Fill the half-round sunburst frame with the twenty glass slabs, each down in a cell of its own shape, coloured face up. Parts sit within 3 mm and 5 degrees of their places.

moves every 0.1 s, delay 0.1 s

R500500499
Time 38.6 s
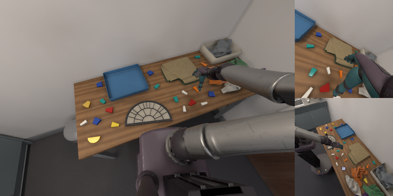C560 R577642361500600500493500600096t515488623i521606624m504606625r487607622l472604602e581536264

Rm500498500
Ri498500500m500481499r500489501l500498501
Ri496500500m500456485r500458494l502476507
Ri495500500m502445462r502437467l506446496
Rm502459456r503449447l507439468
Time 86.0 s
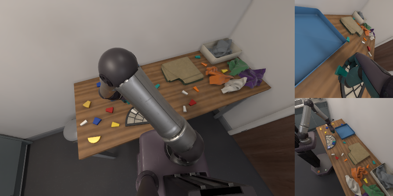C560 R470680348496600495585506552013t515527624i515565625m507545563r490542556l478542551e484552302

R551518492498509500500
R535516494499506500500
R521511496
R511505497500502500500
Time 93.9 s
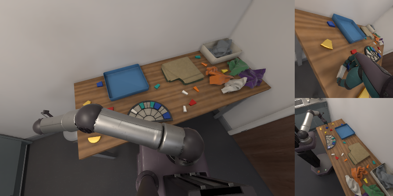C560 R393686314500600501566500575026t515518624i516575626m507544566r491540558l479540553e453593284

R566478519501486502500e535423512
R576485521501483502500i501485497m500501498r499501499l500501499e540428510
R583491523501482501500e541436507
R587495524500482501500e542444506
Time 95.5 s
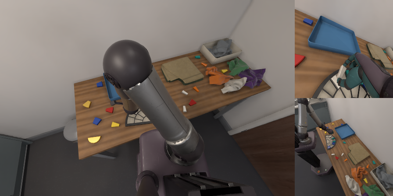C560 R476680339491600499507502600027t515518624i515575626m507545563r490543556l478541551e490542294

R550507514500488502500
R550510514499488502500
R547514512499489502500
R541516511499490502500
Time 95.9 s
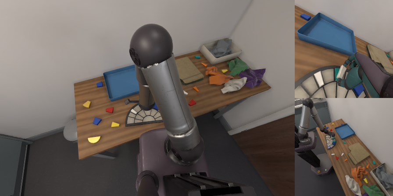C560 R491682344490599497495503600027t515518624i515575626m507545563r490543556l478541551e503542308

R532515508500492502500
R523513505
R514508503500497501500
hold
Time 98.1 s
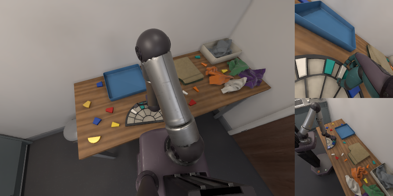C560 R502692347499600500487500599028t515517624i515575625m507545563r490543556l478541551e504553322

Rt500496500i500506500
Rt500495500i500507500m500499505r500498504l500500503
Rt500497500i500507500m500498507l500499503
Rt500499500m500498507r500498507l501498506
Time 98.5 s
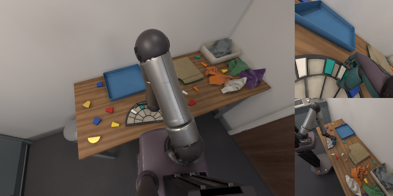C560 R502692347500600500487500599035t515513624i515580625m507545564r490543557l478541552e504553322

Ri500501500m500500506r500500504
Ri500498500m500500504r500500504l500500503
Rm500500503l500500502
Rr500500502l500500502
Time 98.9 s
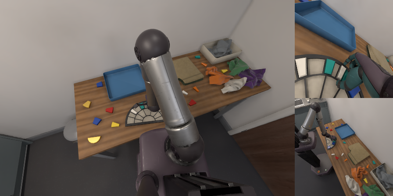C560 R502692347500600500487500599037t515512624i515583625m507543572r490541563l479539557e504553322

hold
Rr500499501
Rr500499501
R501498499
R501491499
R504482500500499500500t500504500i500495500
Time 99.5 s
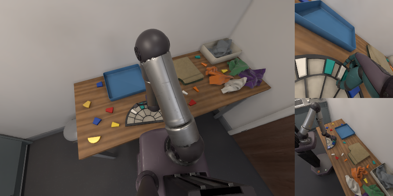C560 R502692347500600500487500599036t515512624i515582625m507543574r490540566l479539559e504553322

R515473504500497500500
R530468509500494500500t500504500
R546471514500491500500t500503500i500497500
R558476516500489500500t500508499i501492499m500500498r500500498l500500498
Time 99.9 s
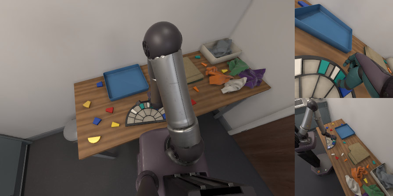C560 R507684349500600500484500599030t515515624i515577625m507543574r490540566l479539559e510546318

R566485515500487500500t500502500i500497500m499500500r500500501l500499500
R570491514500487500500t500499500i500502500r500500501l500500501
R571495511500487500500
R571497507500487500500
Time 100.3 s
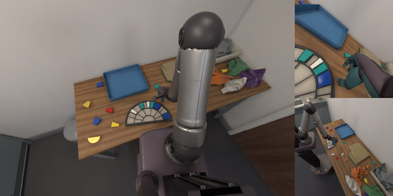C560 R527680354500600500471500596026t515518624i515575625m506543574r490540566l478539559e533541317

R570499504500487500500
R569500501500487500500e559505488
R570500499500487500500e550507489
R572500496500487500500
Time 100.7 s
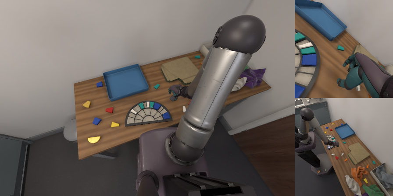C560 R548679356500600500458500591028t515517624i515577625m506543574r490540566l478539560e554542315

R576503492500486500500
R578508489500485500500
R571514487499485500500
R560519487499487500500
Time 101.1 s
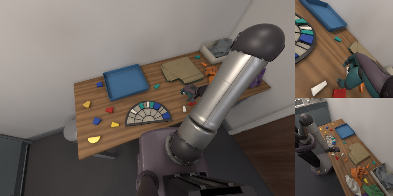C560 R571680355500600501445499583028t515517624i515577625m506543574r490540566l478539560e567545313

R543521489499490499500
R528520492
R515514495
R507508497500498500500
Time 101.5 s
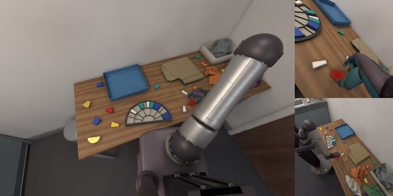C560 R584687352500600500436500577028t515517624i515577625m506543574r490540566l478539560e576553316

hold
hold
hold
hold
hold
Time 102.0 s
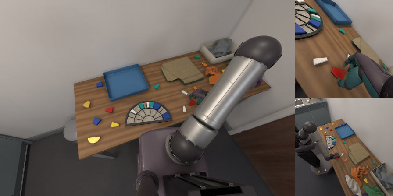C560 R586688351500600500435500576028t515517624i515577625m506543574r490540566l478539560e578555317

hold
R499499499
R498499499
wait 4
R500505499
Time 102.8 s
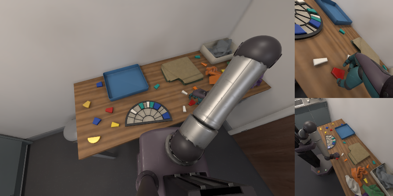C560 R585688351500600500435500576028t515517624i515577625m506543574r490540566l478539560e578555317

R500510498
R500514498
R500515499t500501500
R499513499t500506500i500495500r500500499l501500499
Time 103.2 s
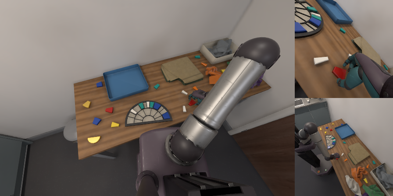C560 R586691351500600500436500576028t515517624i515577625m506543574r490540566l478539560e579557318

R499509499t500505500i500496500r499500500l501500500
R499505499t500505500i500495500r499500500
Rt500504500i500495500r500500501
Rr501500500
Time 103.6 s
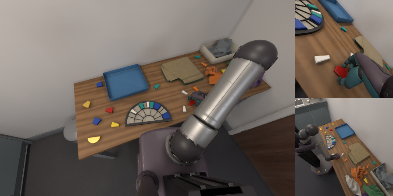C560 R585694351500600500435500576021t515522624i516572625m506543574r490540566l479539560e581560319

Rt499500500i499500500
Rt500504499i500496499r500500499l500500499
Rt501509498i501491498m501500498r500500497l500500497
Rt501513497i501487497m501500497
Rm500500497r500500497l501500497
R500498499t500513497i501487497m500500497r500500497l501501498
R500496499m500500497l501501498
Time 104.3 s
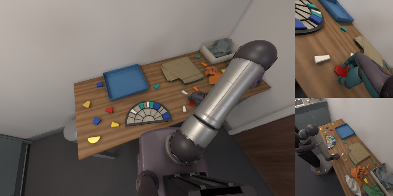C560 R585694351500600500435500576018t515524624i515570625m506543571r490540563l479539557e581560319

R500490499t501513497i502486497m500500497r500500497l500500498
R497484499t501514497m500500497r500500497l500500498
R488474499501498500500m500500497l500500498
R476466499500496500500m500500497r500501497l500500498e478471486
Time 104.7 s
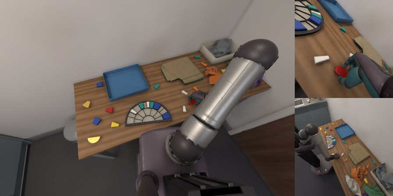C560 R585692351500600500435500576017t515524624i515570625m506543567r491540560l479540554e579558319

R457465498500492501500l500501498e471468486
R440469497500490502500m500501498r499501498
R426480494500488502500
R420488492500487502500
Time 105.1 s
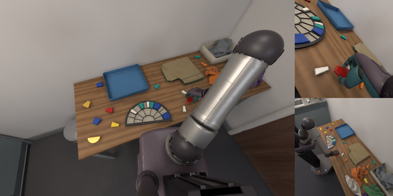C560 R575682351499600500431499572018t515524624i515570625m506543564r490541557l479541552e572549315

R417494488500487502500m500501499r500502499l500501499
R417498484500487502500
R418499478500488502500
R419501473500488502500e483497504
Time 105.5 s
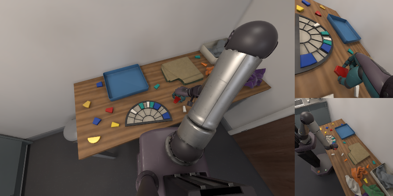C560 R550679349497600500421498562018t515524624i515570625m506545563r490542556l478542551e562544314

R424505469500489502500e487502508
R430510467500489502500e488509516
R441515467500490502500e488515522
R452517470500492502500
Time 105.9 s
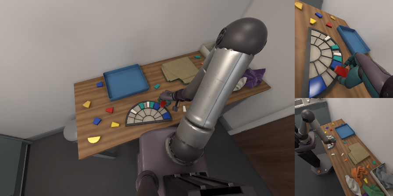C560 R525681341495600500414496552018t515524624i515570625m506545563r490543556l478542551e557544317

R466517476500494502500
R478514482
R488509490
hold
